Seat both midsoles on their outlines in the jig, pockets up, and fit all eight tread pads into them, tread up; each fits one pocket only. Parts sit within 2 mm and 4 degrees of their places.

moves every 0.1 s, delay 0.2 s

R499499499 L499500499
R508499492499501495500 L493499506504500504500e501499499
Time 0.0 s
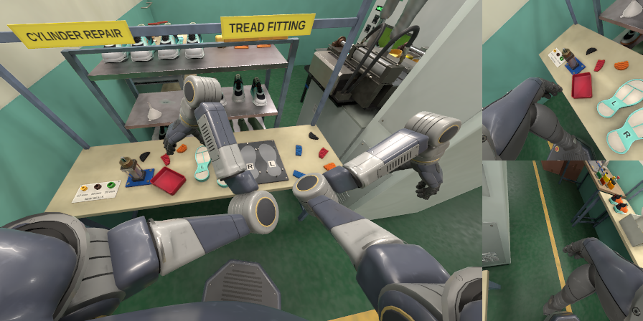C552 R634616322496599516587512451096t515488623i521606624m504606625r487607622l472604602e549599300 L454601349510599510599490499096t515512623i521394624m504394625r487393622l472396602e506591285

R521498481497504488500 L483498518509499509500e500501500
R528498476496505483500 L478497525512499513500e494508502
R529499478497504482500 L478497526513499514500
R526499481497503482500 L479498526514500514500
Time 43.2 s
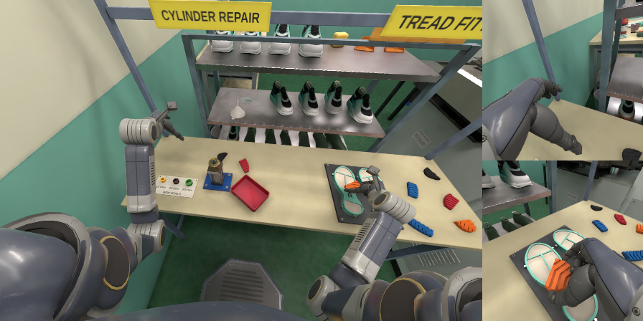C552 R623647329482585550594500534042t515507624i515584625m506544572r490540564l478539558e555632243 L432605376525586545561522424096t515512623i521394624m504394625r487393622l472396602e431625279

R545504470500506500500
R543509470500506500500
R540513472500507499500t501502500
R524515483500507499500
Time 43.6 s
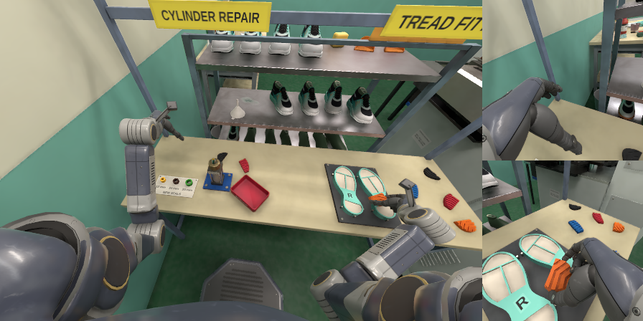C552 R643649316486585551597501525042t515507624i515584625m506544572r490540564l478539558e560632247 L432605376525586545561522424096t515512623i521394624m504394625r487393622l472396602e430625279

R507514494500506500500
R499508499500504500500
hold
hold
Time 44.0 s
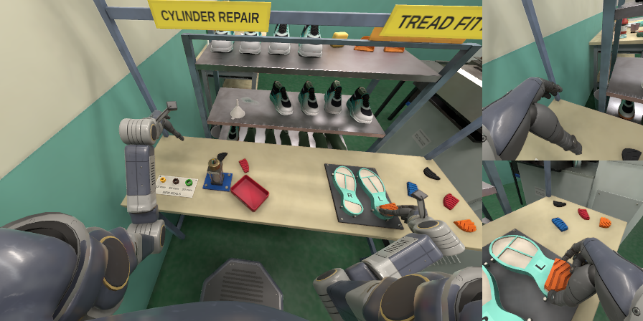C552 R649655312490585552599501517042t516507624i515584625m506544572r490540564l478539558e560632247 L432605376524586545561522424096t515512623i521394624m504394625r487393622l472396602e430625279

hold
R500502500
R500503501500500499500
R500504501
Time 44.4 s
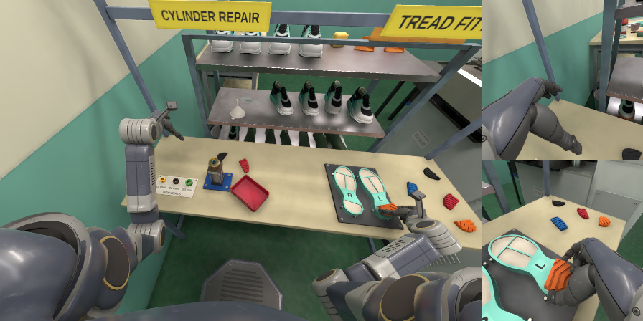C552 R649656312491585552599501517042t516507624i515584625m506544572r490540564l478539558e560632247 L432605376524586545561522424096t515512623i521394624m504394625r487393622l472396602e430625279

R500504500
R500504499
R500503498
R500502498
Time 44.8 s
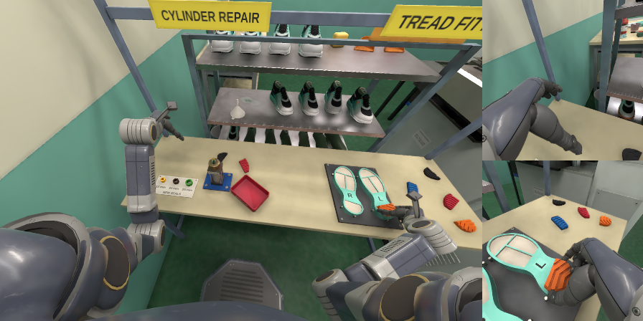C552 R649658312491585552599500517042t516507624i515584625m506544572r490540564l478539558e559632246 L432605376524586545561522424096t515512623i521394624m504394625r487393622l472396602e430625279

R500500499
hold
hold
hold
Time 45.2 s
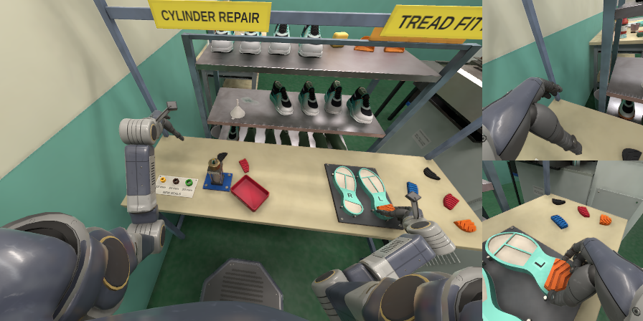C552 R649658312491585552599500517042t516507624i515584625m506544572r490540564l478539558e559632246 L432605376524586545561522424096t515512623i521394624m504394625r487393622l472396602e430625279

hold
R499499499
hold
hold
Rt499501500
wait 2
Rt500501500i500499500
R500499499t501499500i500501500
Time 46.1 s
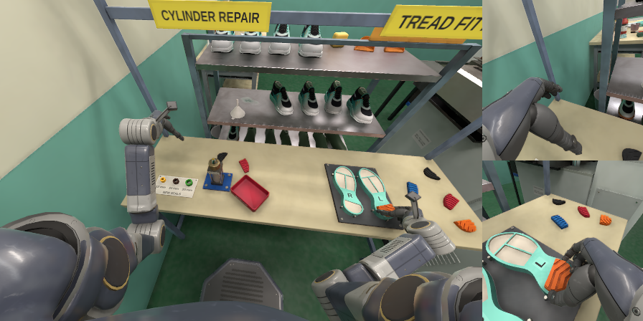C552 R649658312491585552599500517042t515507624i515584625m506544572r490540564l478539558e559632246 L432605376524586545561522424096t515512623i521394624m504394625r487393622l472396602e430625279

Rt501498500i500502500
Rt500496500i500504500
hold
Rt500499500i500503500m500500501r500500501
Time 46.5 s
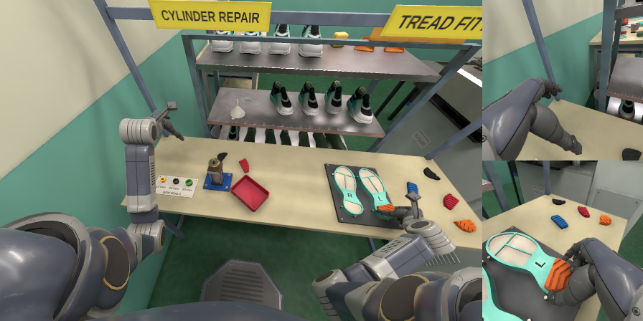C552 R649658312491585552599500517044t516506624i515585625m506544572r490540564l478539558e559632246 L432605376524586545561522424096t515512623i521394624m504394625r487393622l472396602e430625279

Rt500501500l500500501
R499499499m500500502r500500501
Rr500500501
R499498499
R500490499l501500500
R500482499
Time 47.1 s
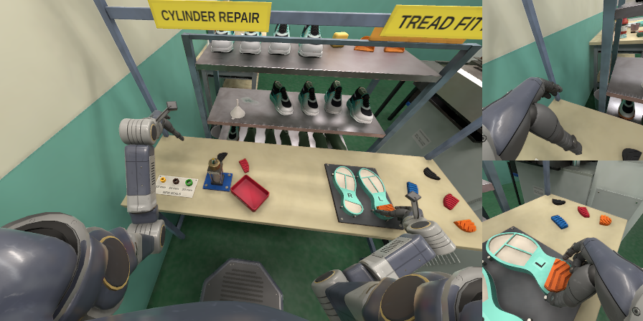C552 R649658312491585552599500517047t515504624i515589625m506544574r490540566l478539559e559632246 L432605376524586545561522424096t515512623i521394624m504394625r487393622l472396602e430625279

R500486499
hold
hold
hold
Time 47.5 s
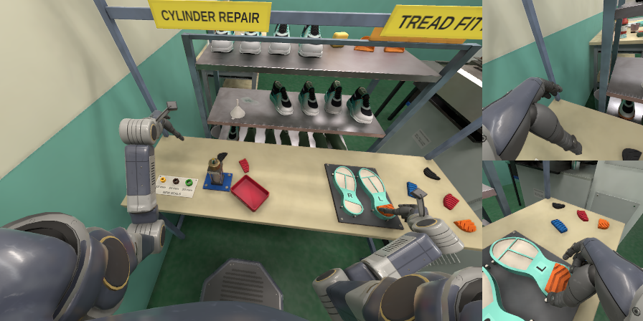C552 R649653312492585552599500517047t515504624i515589625m506544574r490540566l479539559e560631247 L432605376524586545561522424096t515512623i521394624m504394625r487393622l472396602e430625279

R513496518501500496500
R524493534502500492500
R517496526501500494500
R506501508500500497500
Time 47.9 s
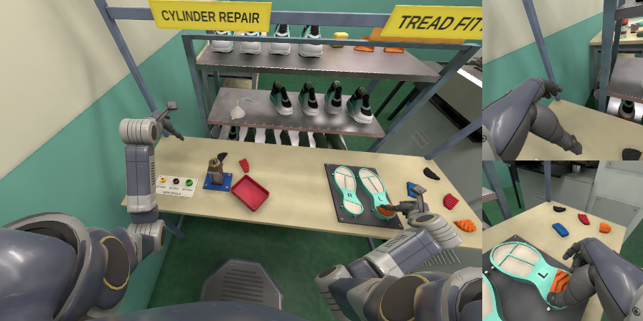C552 R653652318495585553599496517047t515504624i515589625m506544574r490540566l479539559e562631249 L432605376525586545561522424096t515512623i521394624m504394625r487393622l472396602e431625280

R500504499
R499505497
R499508497
R500509498
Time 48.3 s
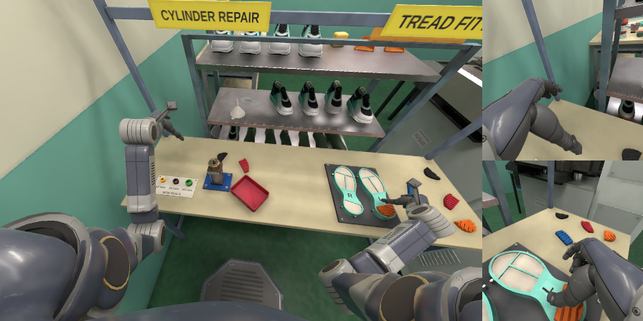C552 R656653322498585553598491517047t515504624i515589625m506544574r490540566l479539559e565630252 L432605376524586545561522424096t515512623i521394624m504394625r487393622l472396602e430625279

R501505497
R501501496
R501499494
R502498492
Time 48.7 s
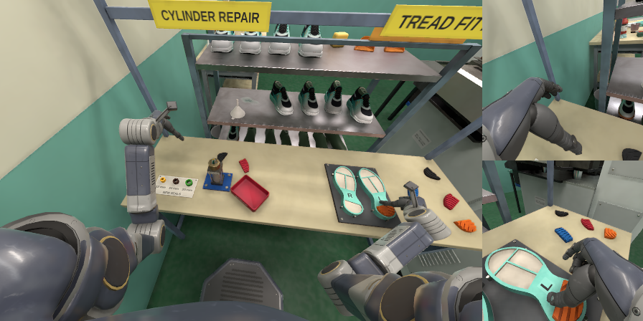C552 R656656321498585553598491517047t515504624i515589625m506544574r490540566l479539559e564630251 L432605376524586545561522424096t515512623i521394624m504394625r487393622l472396602e430625279

R501496494
R500493498
R500490500
R497490498500500501500
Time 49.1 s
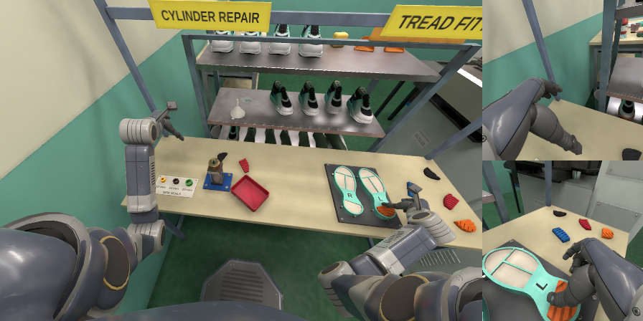C552 R657655319498585553598491517047t515504624i515589625m506544574r490540566l479539559e564630251 L432605376524586545561522424096t515512623i521394624m504394625r487393622l472396602e430625279

R484496486499500505500
R474502476499499508500
R480502482500499506500
R493500493
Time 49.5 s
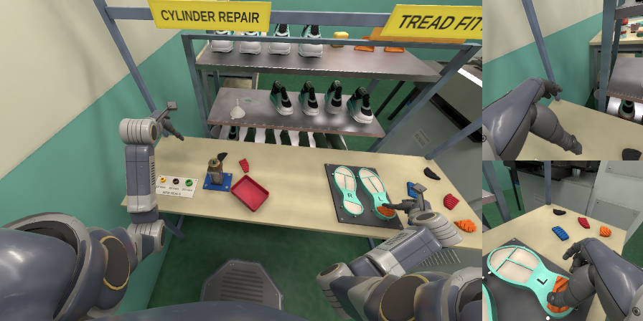C552 R652652315494585552599496517047t515504624i515589625m506544574r490540566l479539559e563631250 L432605376524586545561522424096t515512623i521394624m504394625r487393622l472396602e430625279

hold
hold
R500500500
hold
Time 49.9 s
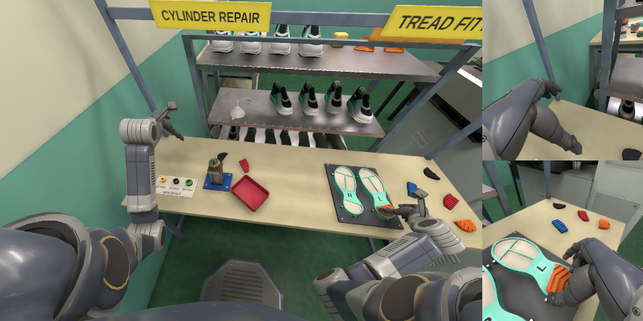C552 R649653312491585552598500517047t515504624i515589625m506544574r490540566l479539559e560631247 L432605376524586545561522424096t515512623i521394624m504394625r487393622l472396602e430625279

R496489501500496500500t499506500i500494500 L511499495499500499500
R490472505500488500500 L532501490498500497500
R490470506500487500500t500505500i501494500 L547502487497500496500
R495485503t500504500i500495500 L552502487496500496500
